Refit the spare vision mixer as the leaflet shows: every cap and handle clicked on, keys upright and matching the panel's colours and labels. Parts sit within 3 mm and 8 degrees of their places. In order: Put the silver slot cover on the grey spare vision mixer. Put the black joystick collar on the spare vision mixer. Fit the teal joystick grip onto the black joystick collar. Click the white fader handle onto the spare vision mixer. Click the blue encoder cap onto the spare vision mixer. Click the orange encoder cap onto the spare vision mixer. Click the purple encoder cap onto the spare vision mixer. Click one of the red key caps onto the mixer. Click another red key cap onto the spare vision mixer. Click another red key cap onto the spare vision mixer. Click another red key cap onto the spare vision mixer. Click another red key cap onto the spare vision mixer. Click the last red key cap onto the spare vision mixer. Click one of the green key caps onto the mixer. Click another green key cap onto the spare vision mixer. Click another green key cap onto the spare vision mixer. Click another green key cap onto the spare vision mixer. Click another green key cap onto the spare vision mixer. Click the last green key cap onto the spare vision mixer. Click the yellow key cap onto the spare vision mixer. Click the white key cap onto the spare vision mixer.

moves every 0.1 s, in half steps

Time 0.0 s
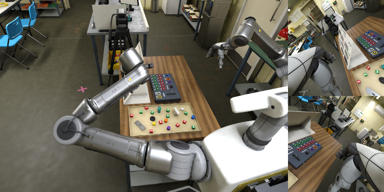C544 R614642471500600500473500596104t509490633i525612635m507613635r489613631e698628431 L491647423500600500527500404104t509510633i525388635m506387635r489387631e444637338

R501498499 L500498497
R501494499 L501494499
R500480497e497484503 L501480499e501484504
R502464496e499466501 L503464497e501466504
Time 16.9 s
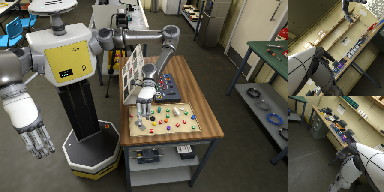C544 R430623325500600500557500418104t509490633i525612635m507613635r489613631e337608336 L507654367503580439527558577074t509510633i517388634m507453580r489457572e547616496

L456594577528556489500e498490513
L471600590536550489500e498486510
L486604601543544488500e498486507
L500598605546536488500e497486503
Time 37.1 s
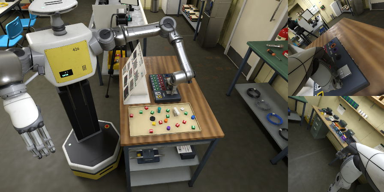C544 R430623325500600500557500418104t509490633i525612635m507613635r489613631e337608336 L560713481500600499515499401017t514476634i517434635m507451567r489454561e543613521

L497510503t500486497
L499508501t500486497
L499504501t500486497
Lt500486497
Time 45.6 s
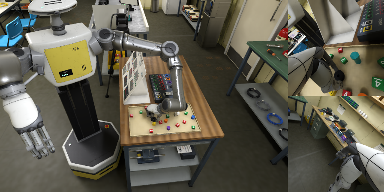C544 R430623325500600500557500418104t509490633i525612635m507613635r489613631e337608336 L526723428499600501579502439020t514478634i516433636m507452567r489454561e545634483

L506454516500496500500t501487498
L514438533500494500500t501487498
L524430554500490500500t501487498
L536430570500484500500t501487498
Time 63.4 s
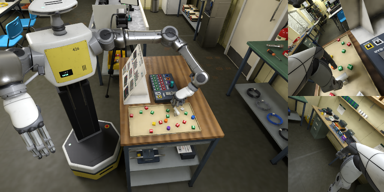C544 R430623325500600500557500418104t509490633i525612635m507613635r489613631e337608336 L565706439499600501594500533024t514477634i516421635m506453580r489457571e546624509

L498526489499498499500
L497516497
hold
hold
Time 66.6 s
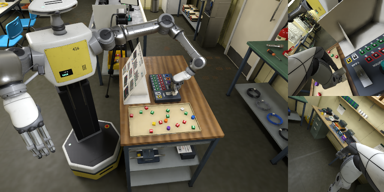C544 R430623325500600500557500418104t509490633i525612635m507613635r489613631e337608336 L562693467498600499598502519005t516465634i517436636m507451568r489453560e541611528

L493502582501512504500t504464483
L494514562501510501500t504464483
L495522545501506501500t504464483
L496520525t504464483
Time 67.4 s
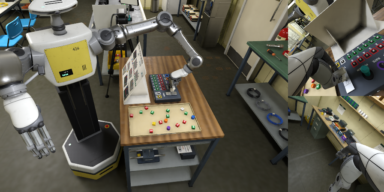C544 R430623325500600500557500418104t509490633i525612635m507613635r489613631e337608336 L561698480496600500599504514005t516465634i517436636m507451568r489453560e538610534

Lt504464483
Lt504464483
Lt504464483
L497498500500500497500t504464483
L493500498500498492500t504464483
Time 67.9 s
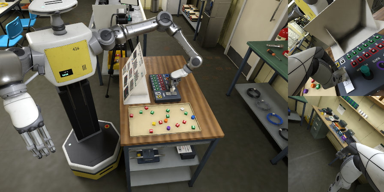C544 R430623325500600500557500418104t509490633i525612635m507613635r489613631e337608336 L561698480498600500599502514005t516465634i517436636m507451568r489453560e538609534

L490502498499498490500t504464483
L492502500t504464483
L496504501t504464483
L499508501t504464483
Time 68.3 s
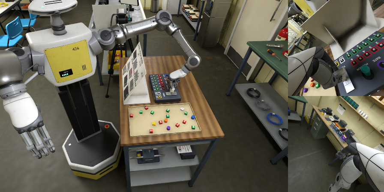C544 R430623325500600500557500418104t509490633i525612635m507613635r489613631e337608336 L561699480501600499599499515005t516465634i517436636m507451568r489453560e537608535

L497510500t504464483
L497510500t504464483
L497508500t504464483
L496508501t504464483
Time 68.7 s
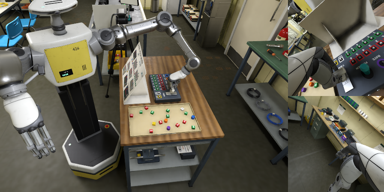C544 R430623325500600500557500418104t509490633i525612635m507613635r489613631e337608336 L561702480501600499599499515005t516465634i517436636m507451568r489453560e538610535

L496508501t504464483
L497510500t504464483
L497510500t504464483
L497510500t504464483
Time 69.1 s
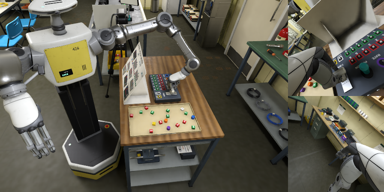C544 R430623325500600500557500418104t509490633i525612635m507613635r489613631e337608336 L560704480501600499599499515005t516465634i517436635m507451568r489453560e538611534

L497512500t504465484
L499516501t504464483i507535481
L499520501t504464484
L499520501t504464483i507535481
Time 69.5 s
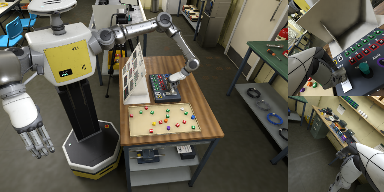C544 R429623325500600500557500418104t509490633i525612635m507613635r489613631e337608336 L560704480501600499599499515005t516466634i517437635m507451568r489453560e538611534

Lt504464484
L500514500t504464484
L500510500t504463484i507534482
L500506500t504463484
L500500500t504463484
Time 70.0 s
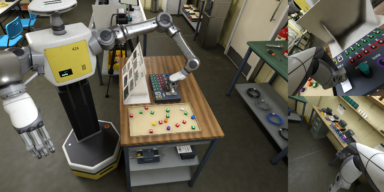C544 R430623325500600500557500418104t509490633i525612635m507613635r489613631e337608336 L560704480501600499599499515006t516466634i517437635m507451568r489453560e538611534

L499496501t504464484
L497492500t504464483
L497490500t504464484i507535481
L497494500t504464484
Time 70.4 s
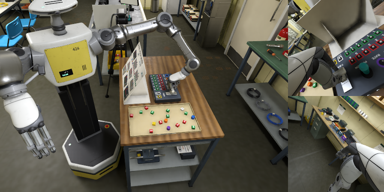C544 R430623325500600500557500418104t509490633i525612635m507613635r489613631e337608336 L561704480501600500599499515005t516465634i517436635m507451568r489453560e538611534

L497496500t504464484
Lt504464484
Lt504464484
Lt504464484
Lt504464484
L497496500t502477492i504523490
L497498500t500496499i500504499
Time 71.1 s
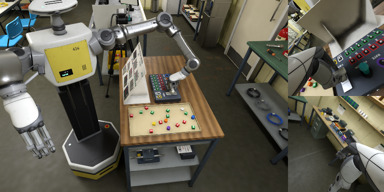C544 R430623325500600500557500418104t509490633i525612635m507613635r489613631e337608336 L561704480501600499599499515006t516466634i518436636m507451568r489453560e538611534

Lt500501500i499500500
Li499500500
L497496500t500500499i500500499
Lt500500499i500499500
L497492500t500503500i500496500
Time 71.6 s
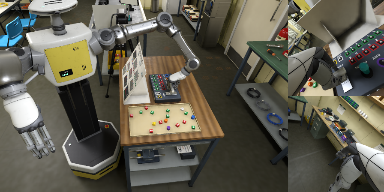C544 R430623325500600500557500418104t509490633i525612635m507613635r489613631e337608336 L561704480501600499599499515009t516468634i517434636m507451568r489453560e538611534

L497486500t499507500i500492499m500500502r500502504
L497480500t498509500i499489499m500501508r501503507
L499480499501496499500t499508500i499490500m500501505r501503507
L505480490500490500500m500500507r500501506
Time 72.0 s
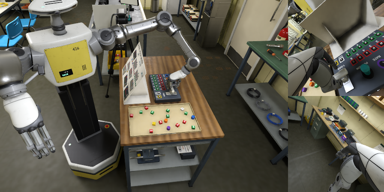C544 R430623325500600500557500418104t509490633i525612635m507613635r489613631e337608336 L561701479501600500599499516023t514477634i516423635m507452574r489456567e537609535

L513478475500482500500m500500506r500500504
L524478460500470500500r500500503
L534482445500458500500
L539488436500450500500t500499501m500500501e513512470
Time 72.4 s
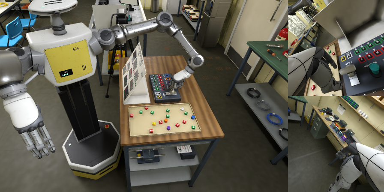C544 R430623325500600500557500418104t509490633i525612635m507613635r489613631e337608336 L566697472501600500593499536026t514479634i516420635m507453579r489457571e539610533

L541492429499446499500
L542496427499444499500
L542504430499444499500m500500501
L542510430499444499500
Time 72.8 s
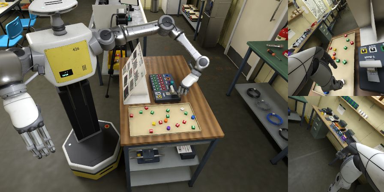C544 R430623325500600500557500418104t509490633i525612635m507613635r489613631e337608336 L576697456500600501572499570025t514478635i516420635m507453580r489457571e541614527

L544516429499444499500
L542522430499446499500
L541532431497446497500
L538540437497450497500
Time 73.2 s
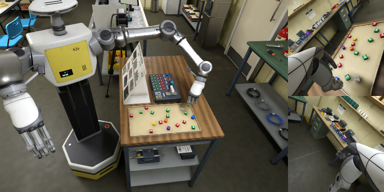C544 R430623325500600500557500418104t509490633i525612635m507613635r489613631e337608336 L586702441499600501539499592025t514478635i516420635m507453580r489457571e544619520

L531548448497458497500
L524552460499468499500
L514550474499478499500
L506544486497488497500
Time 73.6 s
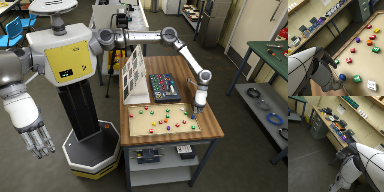C544 R430623325500600500557500418104t509490633i525612635m507613635r489613631e337608336 L592712432498600500515500599025t514478635i516420635m507453580r489457571e545627513

L499530496499494496500
L497516500
hold
hold
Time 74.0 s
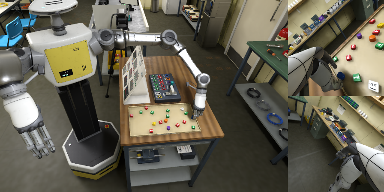C544 R430623325500600500557500418104t509490633i525612635m507613635r489613631e337608336 L592717432500600500513500599025t514478635i516420635m507453580r489457571e545629512

hold
L496506501500478500500t500498500i500501500
L496514501500458500500t501494500i500505500
L496516501500462500500
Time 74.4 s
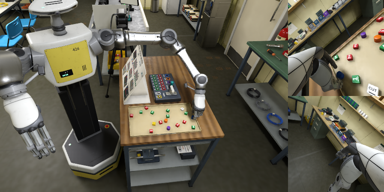C544 R430623325500600500557500418104t509490633i525612635m507613635r489613631e337608336 L592719432500600500498500600022t514475635i516421635m507453580r489457571e545628515

L496514501499478499500t501494500i500505500
L496512501t501495500i500505500
L497508500t501495500i500505500
L497502500500500500500t501495500i500505500
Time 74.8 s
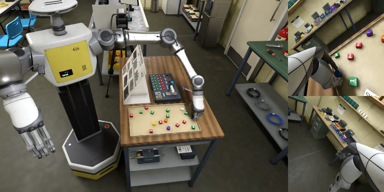C544 R430623325500600500557500418104t509490633i525612635m507613635r489613631e337608336 L592722432500600500488500599012t515468635i517428636m507453580r489457571e545629515

Lt501495500i500505500
Lt501495500i500506500
Lt501494498i501507498
Lt502480492i503520492m500500497r500499498
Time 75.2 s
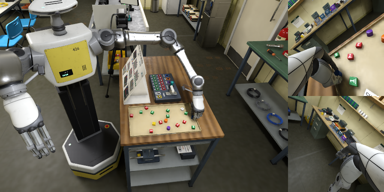C544 R430623325500600500557500418104t509490633i525612635m507613635r489613631e337608336 L592722432500600500488500599007t516465635i516431636m507453580r489457571e545629515

Lt504467485i506532485r500500497
L497490503t505463482i507534483m500500496r500500497
L497478505t504464483m500500497r500500497
L494462514500504500500t504465483i507534483m500500497r500500497
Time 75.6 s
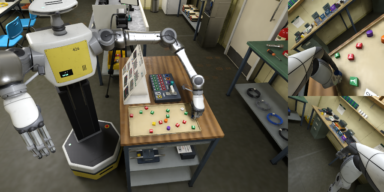C544 R430623325500600500557500418104t509490633i525612635m507613635r489613631e337608336 L592720432500600500488500599005t516463634i517433635m507452576r489456568e545627516

L487450525500508500500t504465483m500500497r500500497
L483440547500512500500t504465483m500500497r500499497
L478438568500518500500t504465483m500500497r500499497
L473442583500524500500t504465483m500500497r500499497
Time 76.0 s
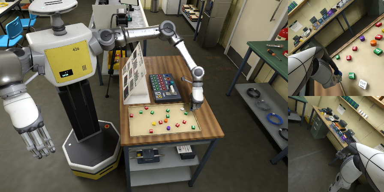C544 R430623325500600500557500418104t509490633i525612635m507613635r489613631e337608336 L589709441501600500496500600005t516463634i517433635m507452573r489455564e542618525

L471450590499526501500t504465483m500500497r500499497
L469460595500528503500t504465484m500500497
L469466597500528503500t504465484m500499497r500499499
L469472597501528501500t504465483r500499499
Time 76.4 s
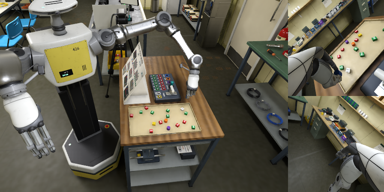C544 R430623325500600500557500418104t509490633i525612635m507613635r489613631e337608336 L583700461501600499516501599005t516463634i517433635m507452569r489454561e536609539

L467476599501528501500t504465483
L467480602500528503500t504465483
L467482602500528503500t504465483
L466486603501530501500t504465483
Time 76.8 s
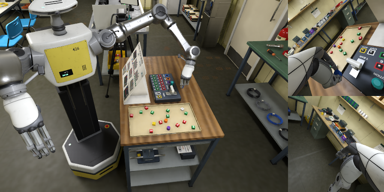C544 R430623325500600500557500418104t509490633i525612635m507613635r489613631e337609336 L576696482500600499536501593005t516463634i517433635m507451568r489454560e529601547

L467492602501530501500t504465484
L467494602500530503500t503465484
L467498602501530501500t503465484i507535483
L466502603501528501500t503465483
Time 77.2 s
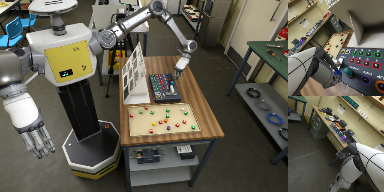C544 R430623325500600500557500418104t509490633i525612635m507613635r489613631e337609336 L569695503500600499555501583005t516463634i517433635m507451568r489454560e524595551

L466508603501528501500t503465483
L469514600501528501500t503465484
L470522599501528501500t503465484
L472530589501526501500t503465484
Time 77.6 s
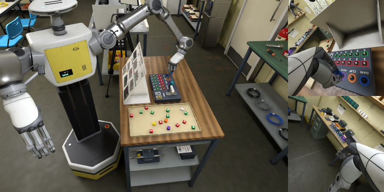C544 R430623325500600500557500418104t509490633i525612635m507613635r489613631e337609336 L563698524499600498571502571005t516463634i517433635m507451568r489454560e521592553

L476536575501522501500t503465484
L481540551501514501500t503465484
L488540532501510499500t503465484
L491530516t503465484
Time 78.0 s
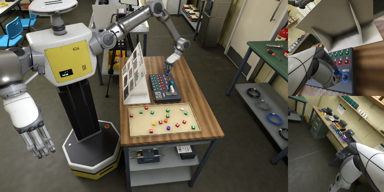C544 R430623325500600500557500418104t509490633i525612635m507613635r489613631e337609336 L559706536499600498579502562005t516463634i517433635m507451568r489454560e523596552

L495518507t503465484
L496508501501500501500t503465484
Lt503465484
Lt503465484
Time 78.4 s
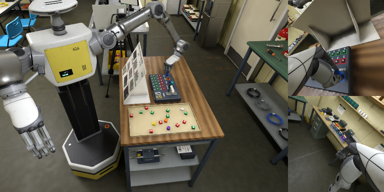C544 R430623325500600500557500418104t509490633i525612635m507613635r489613631e337609336 L558709536498600499579502561005t516463634i517433635m507451568r489454560e524597552

Lt503465484
L499498501t503465484
L499500501t503465484
L500502500499500501500t503465484
L500502500t503465484
L499504501t503465484
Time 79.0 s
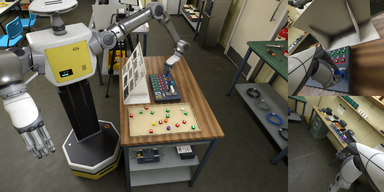C544 R430623325500600500557500418104t509490633i525612635m507613635r489613631e337609336 L559710536498600499579503561005t516463634i517433635m507451568r489454560e525599552

L496506501t503465484
L496508501t503465484
L497504500t503465484
L497500500500500500500t503465484
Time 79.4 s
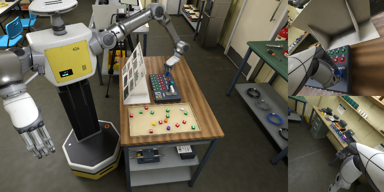C544 R430623325500600500557500418104t509490633i525612635m507613635r489613631e337609336 L559712536497600499579503561005t516463634i517433635m507451568r489454560e525600552

Lt503465484
Lt503465484
L499498501t503465484
L499506501t503465484
L497512500t502465484
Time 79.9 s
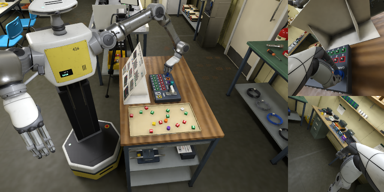C544 R430623325500600500557500418104t509490633i525612635m507613635r489613631e337609336 L559713536497600499579503561005t516463634i517433635m507451568r489454560e526600551

L497516500t502465484
L497514503t502465484
L497514503t502465484
Lt502466484
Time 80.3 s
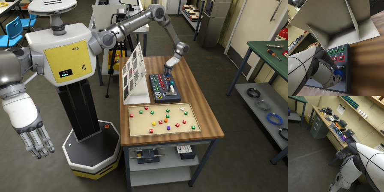C544 R429623325500600500557500418104t509490633i525612635m507613635r489613631e337609336 L559714536498600499579503561005t516463634i517432635m507451568r489454560e526602551

L499506501t502466484
L499498501t502466484
L497492500t502466484
L497490500t502466484
